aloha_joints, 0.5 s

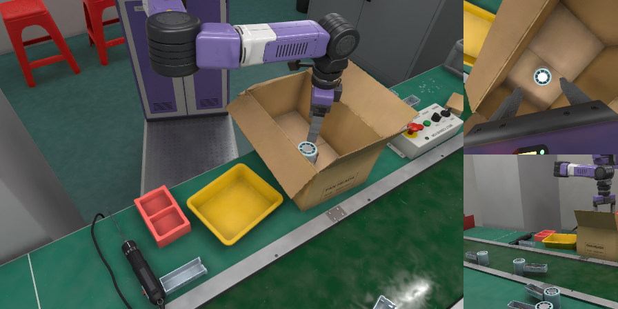R joints 2 98 -93 103 -83 85 30, 660 366 170, 0 0 -100, -95 33 0, 84. Torso joints 336. Camera 1284 59 802, -65 9 -75, 13 99 0
[0.026, 1.711, -1.628, 1.806, -1.447, 1.487, 0.531, 0.76, 0.336]

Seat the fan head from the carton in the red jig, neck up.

[0.022, 1.665, -1.682, 1.810, -1.507, 1.441, 0.542, 0.76, 0.336]
